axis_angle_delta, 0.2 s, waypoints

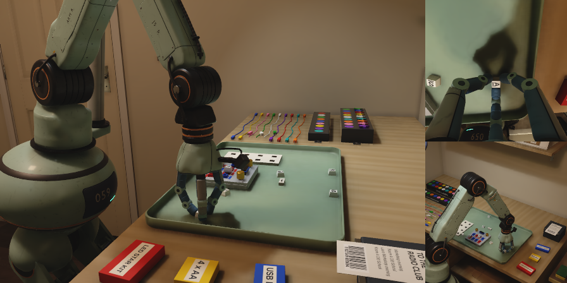R 397 -145 19, 0 0 -100, -60 -80 0, 16, tips 0 -16 146, 14 8 147, -15 8 146. Base. Camera 644 -768 352, -32 91 -27, 95 32 -4

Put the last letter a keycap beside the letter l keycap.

position: 0.0 0.0 0.3; rotation: -0.09 0.43 -0.90 0.7; gripper: 0.1; thumb: 0.0 0.4 -0.2; index: -0.5 -0.3 -0.3; middle: 0.5 -0.3 -0.3
base: 0.0 0.0 0.0
